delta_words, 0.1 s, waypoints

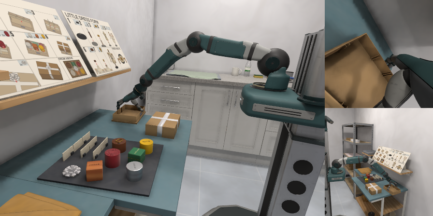R -178 402 1191, 8 96 26, -99 4 16, 96, tips 15 -30 111, 21 124 112, 4 125 112. Base. Camera 439, 2 30 95, 100 -6 0

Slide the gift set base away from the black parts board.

R right 2 down 1 away 9 tipaway 0t500501500i500499500m500500500 B500500500
